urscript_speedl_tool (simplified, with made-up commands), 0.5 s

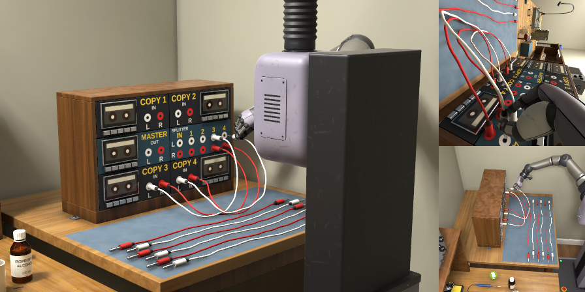R 58 351 1952, -47 73 49, -72 0 -69, 3, tips 13 28 104, 13 49 106, 6 38 53, -9 37 46. Base. Camera 1334, 0 19 98, 100 0 0

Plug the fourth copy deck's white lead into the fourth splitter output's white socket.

speedl(in_tool([-0.024, -0.001, 0.020, -0.01, 0.04, 0.01]), a=5)
rq_move(255)
set_thumb([0.000, 0.000, 0.000])
set_index([0.000, 0.000, 0.000])
set_middle([0.000, 0.000, 0.000])
set_ring([0.000, 0.000, 0.000])
set_base([0.000, 0.000, 0.000])
